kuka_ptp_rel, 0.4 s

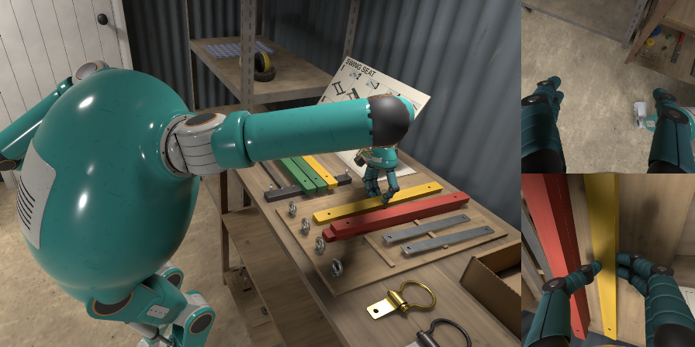R joints 121 79 -107 93 -84 82 144, 525 -397 857, -8 -25 -96, 30 92 -27, 18, tips 0 -17 143, 12 17 145, -12 17 145. L joints -36 18 8 127 -149 37 -100, 163 372 583, 51 0 -86, 0 -100 0, 126, tips 0 75 145, 12 -74 147, -12 -74 147. Torso joints 394. Base. Camera -251 -755 1441, 56 62 -55, 75 -66 3

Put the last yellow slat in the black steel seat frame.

R: PTP_REL {A1 3.81, A2 2.17, A3 1.93, A4 1.48, A5 1.38, A6 5.36, A7 -0.44}
R: GRIP(2.8)
R: SET_thumb({thumb_x 0.0, thumb_y 1.7, thumb_z -1.1})
L: PTP_REL {A1 -0.02, A2 0.03, A3 -0.01, A4 -0.04, A5 0.05, A6 -0.06, A7 -0.02}
